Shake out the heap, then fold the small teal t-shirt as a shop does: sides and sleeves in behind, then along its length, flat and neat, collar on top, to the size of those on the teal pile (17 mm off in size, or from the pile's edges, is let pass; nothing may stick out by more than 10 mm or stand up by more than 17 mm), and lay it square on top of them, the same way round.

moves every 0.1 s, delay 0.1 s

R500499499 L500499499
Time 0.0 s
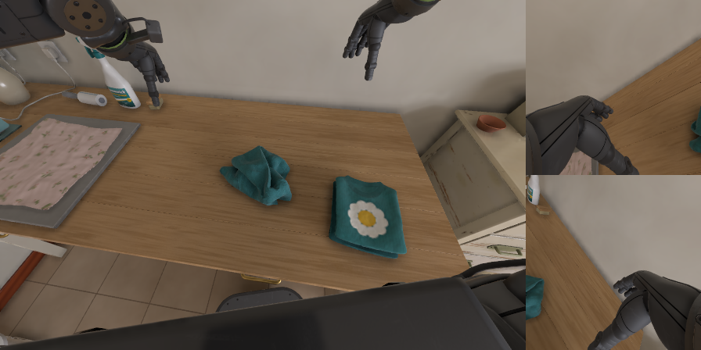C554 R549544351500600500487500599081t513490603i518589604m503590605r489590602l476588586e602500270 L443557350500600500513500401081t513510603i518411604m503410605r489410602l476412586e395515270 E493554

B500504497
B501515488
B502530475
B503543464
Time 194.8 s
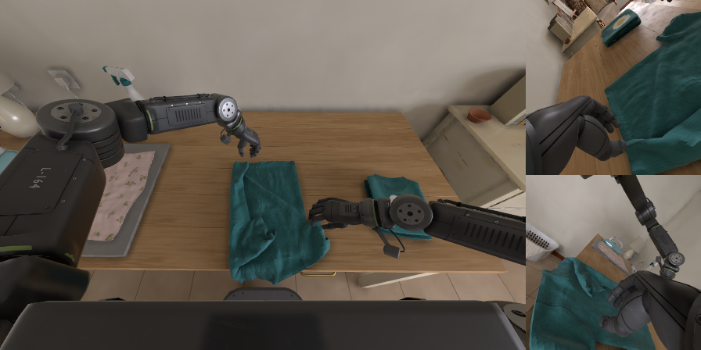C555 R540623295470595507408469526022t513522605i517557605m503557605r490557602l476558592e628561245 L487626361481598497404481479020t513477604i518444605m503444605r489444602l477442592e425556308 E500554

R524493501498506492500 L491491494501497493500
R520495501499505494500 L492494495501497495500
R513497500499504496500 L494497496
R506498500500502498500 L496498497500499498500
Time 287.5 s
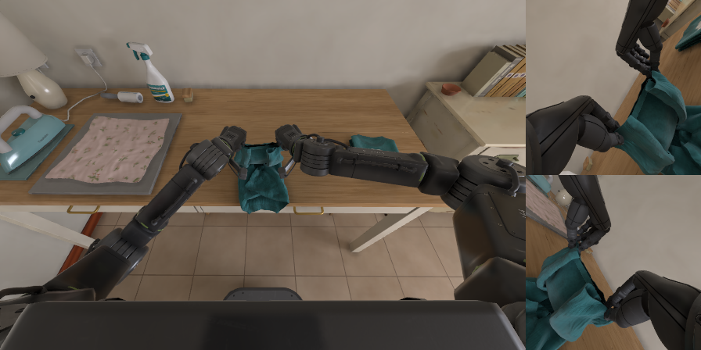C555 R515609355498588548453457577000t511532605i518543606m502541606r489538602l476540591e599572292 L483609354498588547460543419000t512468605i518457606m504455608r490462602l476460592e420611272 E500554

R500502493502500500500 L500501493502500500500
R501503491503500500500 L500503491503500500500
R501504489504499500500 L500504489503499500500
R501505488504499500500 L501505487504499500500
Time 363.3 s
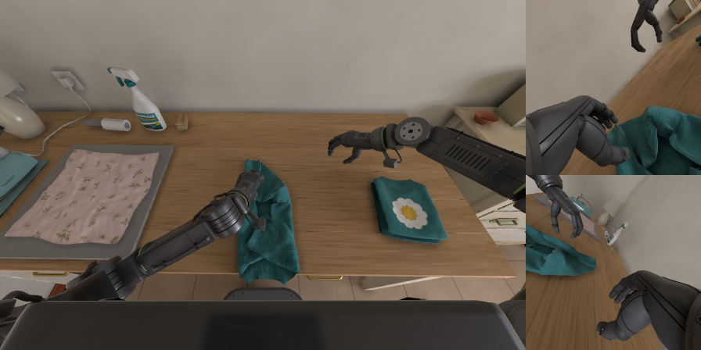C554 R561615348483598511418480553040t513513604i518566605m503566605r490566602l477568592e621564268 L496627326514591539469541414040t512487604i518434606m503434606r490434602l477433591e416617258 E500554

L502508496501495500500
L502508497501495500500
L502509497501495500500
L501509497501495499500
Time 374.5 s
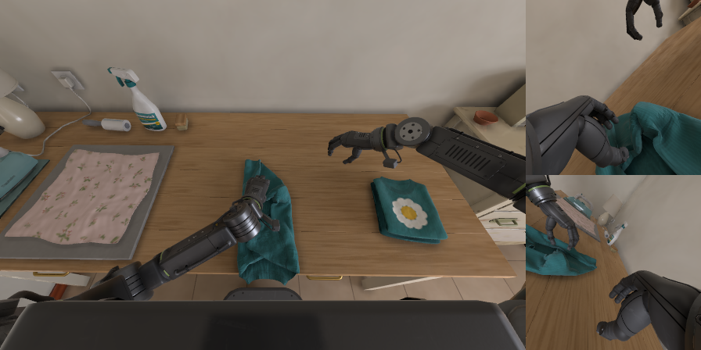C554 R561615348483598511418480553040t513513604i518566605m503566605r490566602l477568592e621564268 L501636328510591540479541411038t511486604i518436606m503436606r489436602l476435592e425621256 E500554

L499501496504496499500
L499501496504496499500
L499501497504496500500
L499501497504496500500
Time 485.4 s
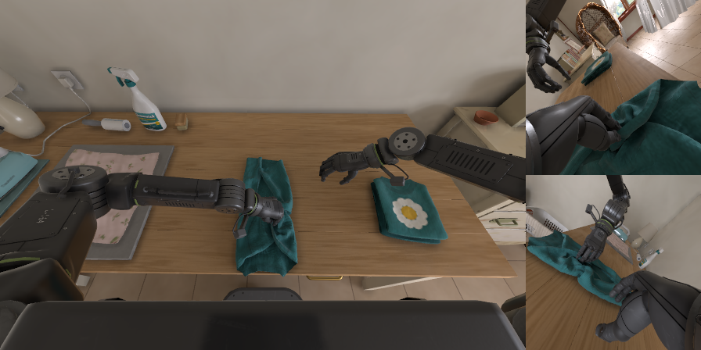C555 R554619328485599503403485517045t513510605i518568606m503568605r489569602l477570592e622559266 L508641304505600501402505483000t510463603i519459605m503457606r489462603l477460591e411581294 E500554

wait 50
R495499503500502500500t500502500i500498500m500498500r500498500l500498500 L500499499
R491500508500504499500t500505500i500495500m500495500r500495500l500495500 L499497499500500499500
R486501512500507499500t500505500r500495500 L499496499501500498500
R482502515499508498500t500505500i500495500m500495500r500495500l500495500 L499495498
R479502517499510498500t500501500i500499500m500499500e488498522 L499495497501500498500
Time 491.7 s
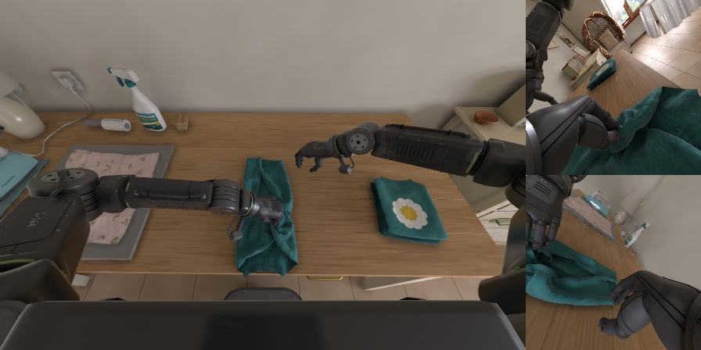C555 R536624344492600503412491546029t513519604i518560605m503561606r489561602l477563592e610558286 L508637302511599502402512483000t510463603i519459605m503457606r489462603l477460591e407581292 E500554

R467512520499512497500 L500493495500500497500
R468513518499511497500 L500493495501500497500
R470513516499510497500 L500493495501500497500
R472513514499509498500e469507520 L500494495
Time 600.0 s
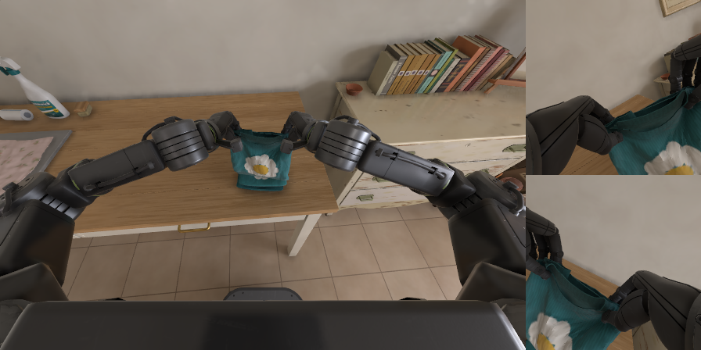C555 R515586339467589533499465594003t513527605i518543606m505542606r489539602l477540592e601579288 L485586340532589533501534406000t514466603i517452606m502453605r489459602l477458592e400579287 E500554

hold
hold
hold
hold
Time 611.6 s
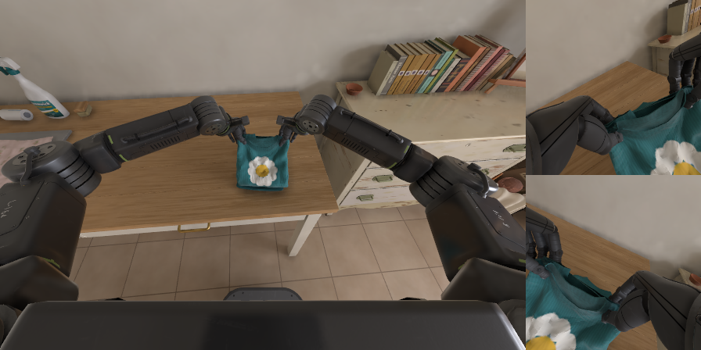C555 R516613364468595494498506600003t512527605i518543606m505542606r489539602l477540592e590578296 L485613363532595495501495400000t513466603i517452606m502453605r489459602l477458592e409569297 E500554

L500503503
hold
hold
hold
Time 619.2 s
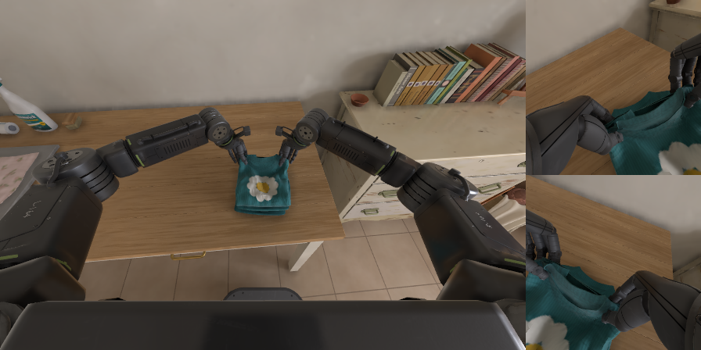C555 R516630355467588465501538593003t512527605i518543606m505542606r489539602l477540592e586583296 L485630355532588464499462407000t513466603i517452606m502453605r489459602l477458592e414575299 E500554

R501507506492500500500e486495509 L500507506492500500500i499522490
R501507506491500500500e485492511 L500507507491500500500
R501508507491500500500e484491511 L501507506491500500500
R501508506491500500500e483492511 L501507506491500500500
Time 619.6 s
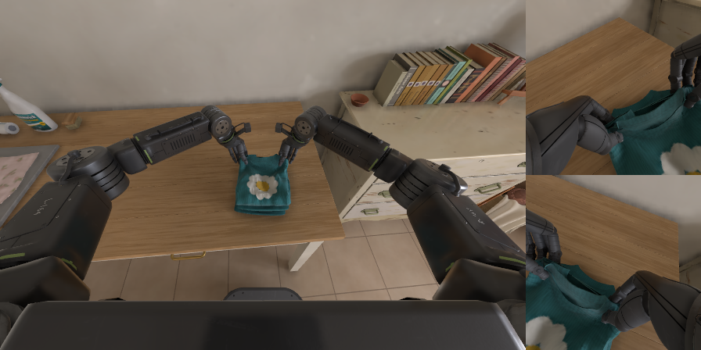C555 R516632357467584457501546589003t512527605i518543606m505542606r489539602l477540592e582582298 L485632357532584456499454411000t514466603i517452606m502453605r489459602l477458592e419575301 E500554

R501507506491500500500e482493510 L501507505492500500500t504469482m502510496r500501500
R501506505492500500500e482493510 L500506505492500500500
R501505504493500500500e483494508 L500505504493500500500
R500504502494500500500e485494507 L500504503494500500500i499522489m500511495
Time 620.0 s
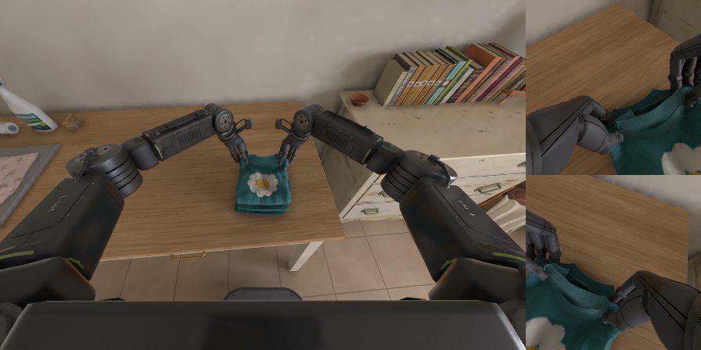C555 R517635359467579448501555584003t512527605i518543606m505542606r489539602l477540592e577579301 L486635359532579448499445416001t514466603i517452606m504453605r489460602l477458592e425576303 E500554

R500503502495500500500e487494506 L501503501495500500500l500501500
hold
R500500500
hold
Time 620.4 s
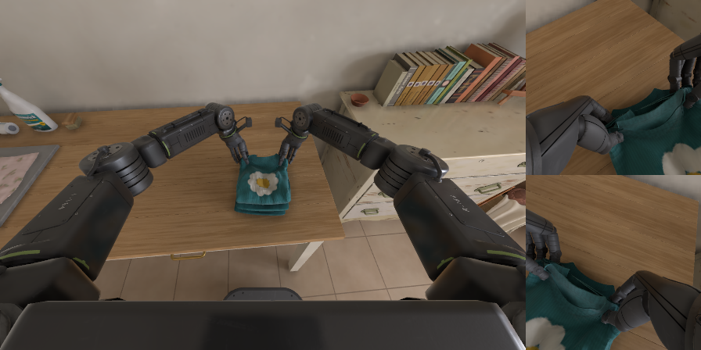C555 R517636360467575443501560580003t512527605i518543606m505543606r489539602l477540592e573577303 L486636360532575443499440420001t514466603i517452606m504453605r489460602l477459592e429576304 E500554

L500499499
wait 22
R500499498t505538480 L500499498
R500498497t504530487i498486493m499494496r499504500l500503500 L500498497t502478489i500515493m499506497r500496500l499495501
R500497496t501510497i500504500m499506499r499513501l498513501e501494502 Lt500497498i500501498m499496499r500491500l498490501
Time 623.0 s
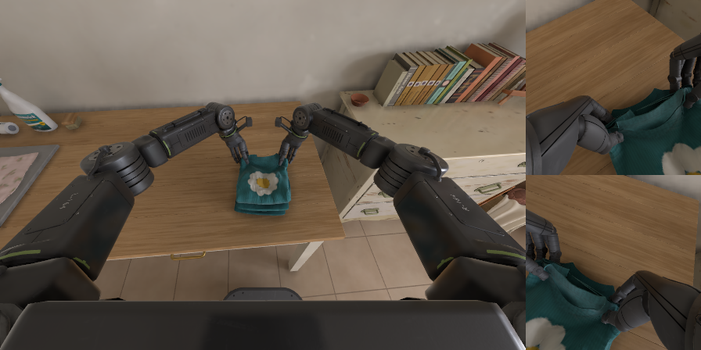C555 R517636360467575443501560580003t512527605i518543606m505542606r489539602l477540592e573577303 L486636360532575443499440420001t514466603i517452606m504453605r489460602l477459592e430576304 E500554

R500497496t501495500i499514500m499513500r500515500l500519500e501492503 L499497496t499511501i499491499m499490500r500481501l499485500
R501497496t501492500i499512499m500512499l500516500 L500497496t498514501i498490499m500490500r500486500l500488499
R501497496t500490500i499511498m500511499r501508499l501507499 L500497496t498515501i499491500m500492500
R500497496t500495500i500505500m500504500l501503499 L500497496t499507500i500496500m500497500l501495500
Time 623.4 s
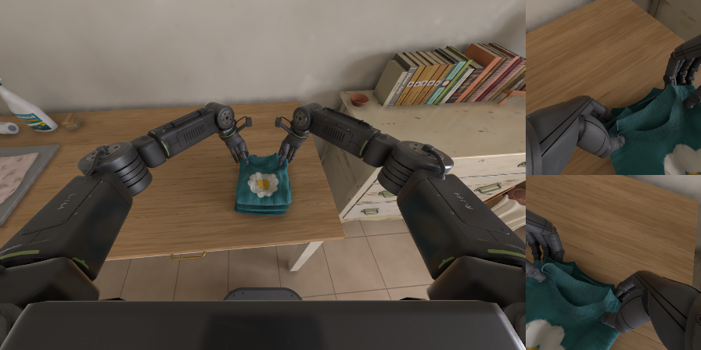C555 R517635359467575443501560580017t513525605i518554606m503554605r489553602l476557593e575575304 L486635360532575443499440420016t513474604i517445605m503445605r489444603l476445592e428576304 E500554

R500497496t500499500i500501500r500503500 L500497496t500501500i500500501
R500497496 L500497496m500501500
R500497496t500501500 L500497496i500501500e499495501
hold
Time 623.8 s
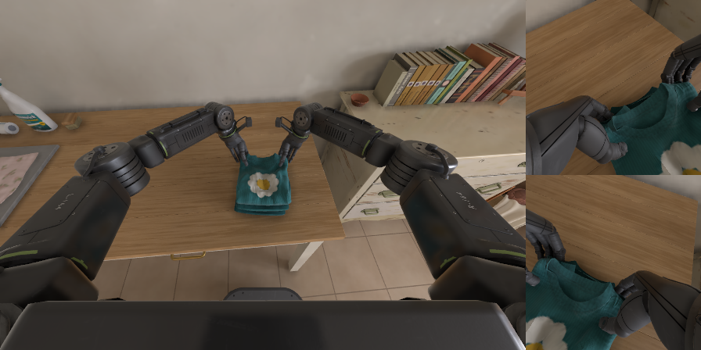C555 R517635358467575443501560580026t513520605i517559605m503558605r489558602l477560592e576575303 L486635359532575443499440420026t512480604i517442606m503442605r489442602l477440592e427576303 E500554

hold
R500499498
hold
hold
R500499502501500500500 L500499501501500500500
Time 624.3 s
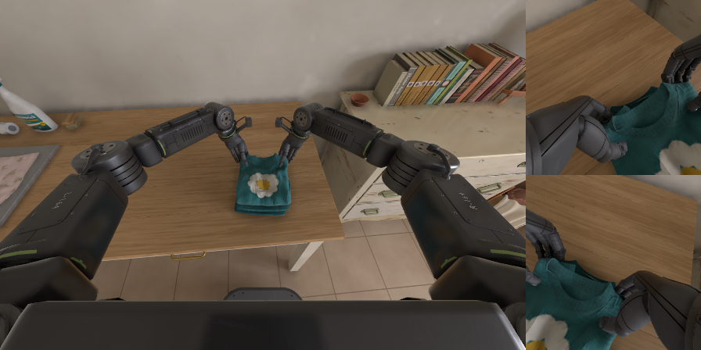C555 R517634358467575443501560580025t513521605i517558605m503558605r489558602l477560592e576574303 L486635358532575443499440420024t513479604i517442605m503442605r489442602l477440592e427575304 E500554

R500499505502500500500 L500499504502500500500
R499499508503500499500 L500498507503500500500
R499499510504500499500 L500498509504500500500
R500498511505500499500 L500498510505500500500
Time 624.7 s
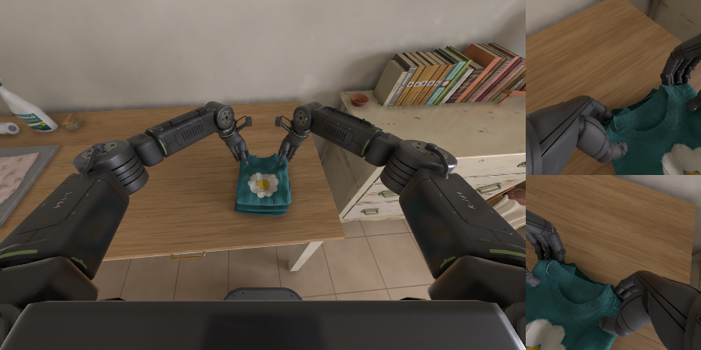C555 R517634360467577445501559581025t513521605i517558605m503558605r489558602l477560592e575574304 L486634360532577444499441419024t513479604i517442605m503442605r489442602l477440592e427575304 E500554

R500498510506500500500 L499498511506500500500
R500498510506499500500 L499498510506500500500
R500498509507500500500 L499497509507500500500
R501497509507500500500 L500497508507500500500
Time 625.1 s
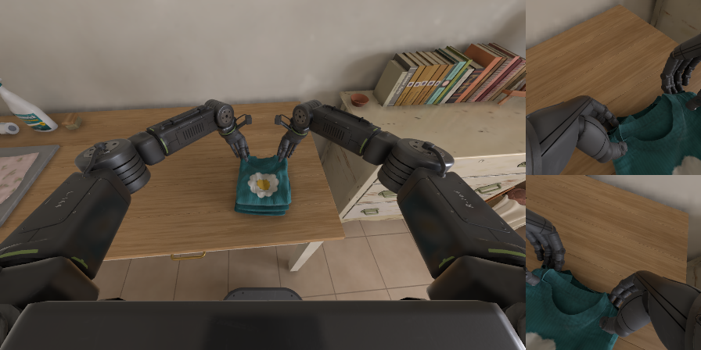C555 R517634364468580449501554584025t513521605i517558605m503558605r489558602l477560592e574574304 L486634364532580449499446416024t513479604i517442605m503442605r489442602l477440592e428574304 E500554

R501497508507500500500 L499497507506500500500
R501496506506500500500 L500497506506500500500
R501497504505500500500 L499497505505500500500
R501497503504500500500 L500497503505500500500
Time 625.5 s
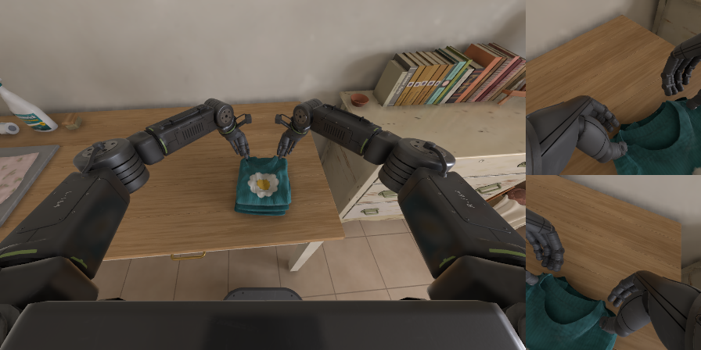C555 R517634367468584456501547588025t513521605i517558605m503558605r489558602l477560592e574574304 L485633367532583455499453412024t513479604i517442605m503442605r489442602l477440592e428574304 E500554

R500497501503500500500 L499498502
R500498500
R500498500502500500500 L499499499501500500500
L500499499
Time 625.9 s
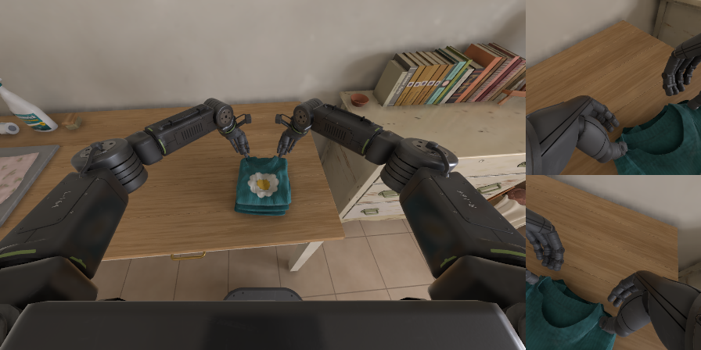C555 R517633368468585458501544590025t513521605i517558605m503558605r489558602l477560592e575574304 L485633368532585458499456410024t513479604i517442605m503442605r489442602l477440592e427574304 E500554

hold
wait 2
R501497499501499500500 L499495500503502500500
R502494500503497500500 L497492502505504500500
R502491501505496499500 L495489504507507500500
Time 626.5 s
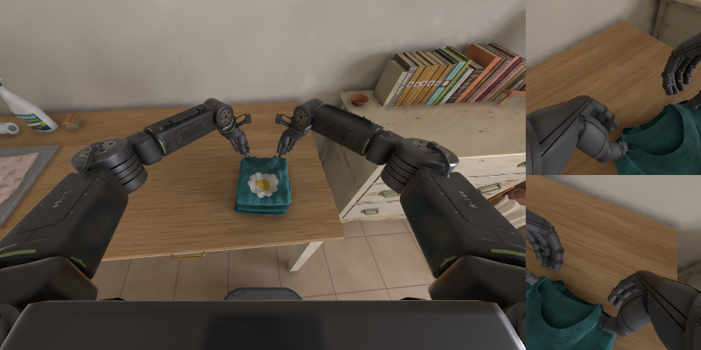C555 R517633368468585459501543590025t513521605i517558605m503558605r489558602l477560592e576573304 L485633368532585458499456410024t513479604i517442605m503442605r489442602l477440592e427574304 E500554

R502490502506495499500 L494487505508508501500
R503489503507495499500 L494487506509509501500
R503488503508494499500 L493487505510510501500
R503488502509493499500 L492489504511511500500
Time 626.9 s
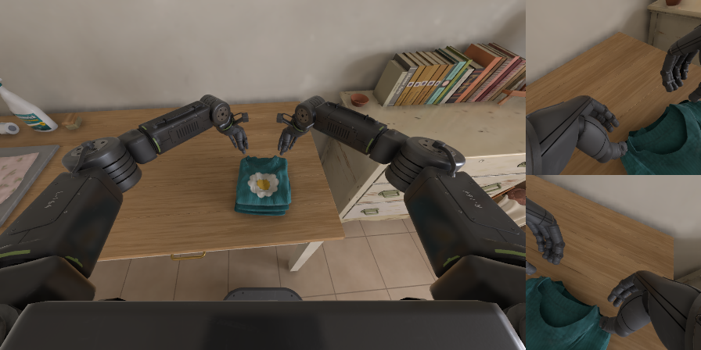C555 R518630370471588463496538593025t513521605i517558605m503558605r489558602l477560592e577572304 L483629371528589463491464407024t513479604i517442605m503442605r489442602l477440592e424572304 E500554

R504488501509493499500 L491492501512512500500
R504489500509492498500 L489495499512513499500
R503489500508491498500 L488497497513514499500
R503489499507489498500 L486498495513515499500e479501490
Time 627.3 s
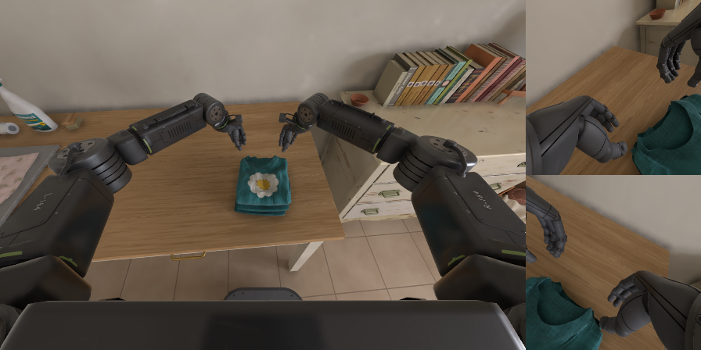C555 R519627371475592470489528595025t513521605i517558605m503558605r489558602l477560592e581571303 L480627372523593472478477405024t513479604i517442605m503442605r489442602l477440592e419572302 E500554

R503490498506488498500 L485500495514516499500
R503490497506487497500 L483500494514517499500
R504490496506486497500 L482501493514517499500
R503491495506486497500 L482500493514517499500
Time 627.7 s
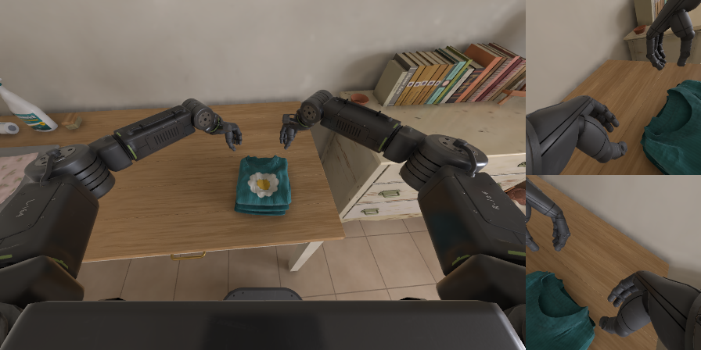C555 R521623371481595474477521595025t513521605i517558605m503558605r489558602l477560592e583570302 L476627371520596483461492408024t513479604i517442605m503442605r489442602l477440592e412573298 E500554

R503491494506486497500e506494499 L482500493515518498500
R503492494506486497500 L482501493515518498500
R503492494506485496500 L482501493515518498500
R503492494506485496500 L484502492515518498500
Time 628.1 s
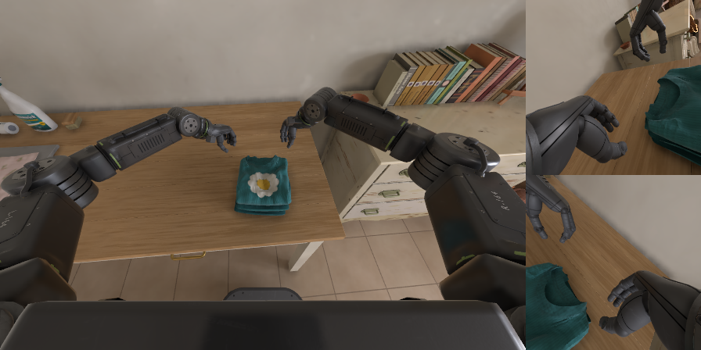C555 R522621370488597479463516591025t513521605i517558605m503558605r489558602l477560592e586568301 L469627370520598495443508418024t513479604i517442605m503442605r489442602l477440592e405575293 E500554

R503492494506485497500 L485503492514518497500
R504493494506486498500 L486504493513517493500
R503493495506486498500 L486505494512516490500
R503493495506486499500 L487507494511515488500
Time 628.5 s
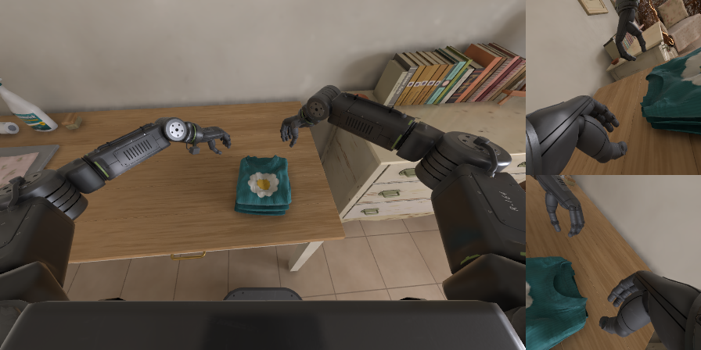C555 R523618368495598483450512586025t513521605i517558605m503558605r489558602l477560592e589567300 L465628368522597506430520432024t513479604i517442605m503442605r489442602l477440592e400579287 E500554

R503493495505486499500 L487509494510515488500
R503493495505487500500 L488510494510514488500
R503493495504487500500 L490512494510514488500
R503494496504488500500 L491513494509513489500
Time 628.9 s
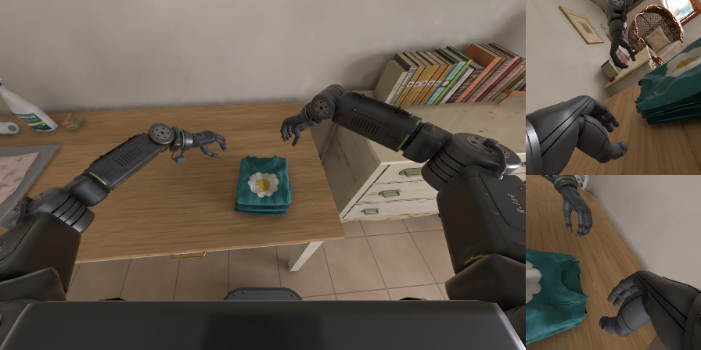C555 R524616367499599489436507577025t513521605i517558605m503558605r489558602l477560592e591567299 L461630367537592512423537448024t513479604i517442605m503442605r489442602l477440592e401587283 E500554

R503494496504488500500 L492513494509513489500
R503495496504489500500 L492512495508512490500
R503495496504490501500 L493512495508511491500
R502495496503491501500 L495511495507510492500
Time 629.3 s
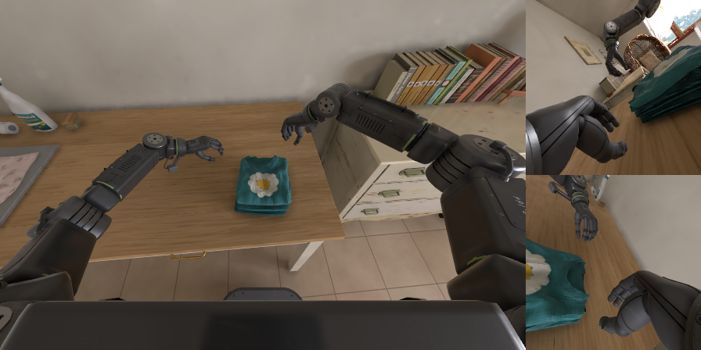C555 R525614366500600495425503566025t513521605i517558605m503558605r489558602l477560592e593567298 L458635365552584515423554467024t513479604i517442605m503442605r489442602l477440592e406593282 E500554

R502496497503491500500 L496511495506509493500
R502497497503492500500 L496510496505508494500
R502497497502493500500 L497507497505507494500
L498504497
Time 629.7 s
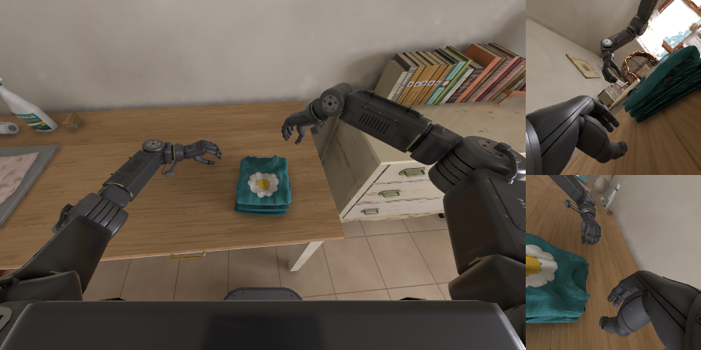C555 R526613366500600499419501558025t513521605i517558605m503558605r489558602l477560592e594567297 L456638364561578515425563480024t513479604i517442605m503442605r489442602l477440592e413595286 E500554

hold
hold
L500499498
hold
hold
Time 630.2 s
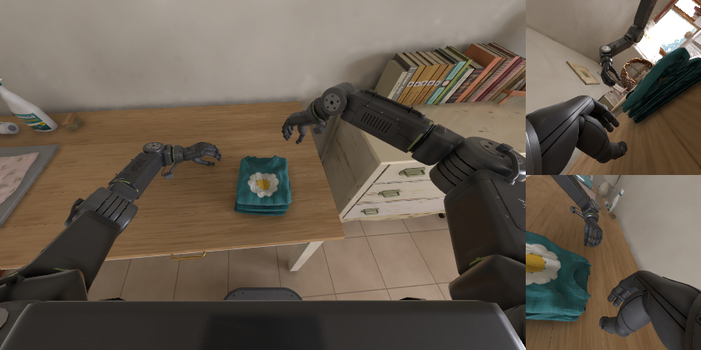C555 R526613365500600499416500555025t513521605i517558605m503558605r489558602l477560592e594567297 L456640364564575514426566484024t513479604i517442605m503442605r489442602l477440592e417595288 E500554

Lt504498501i501496501m500499501
Lt523488499i501481500m500488503r500495501
Lt539472488i503459492m500467502r499478502l497491499
Lt538457474i504452483m500443489r498461497l494480496
Lt517451464i503462480m501447480r497452486l491466486
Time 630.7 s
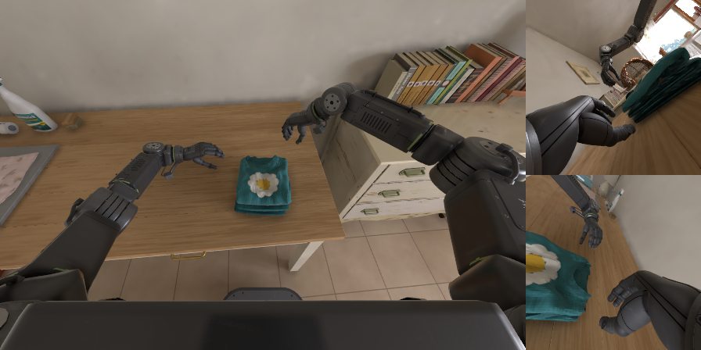C555 R526613365500600499416500555025t513521605i517558605m503558605r489558602l477560592e594567297 L456640364564575514426566484034t545461599i519411603m503418609r488427605l475435592e416595288 E500554

Lt495460469i502478484m501467480r497461479l493470484
Lt492478481m500487489l496479485
Lt494491492i501496495m500495495r499491491l499491492
Lt494496498m500497497r500496496l499496496
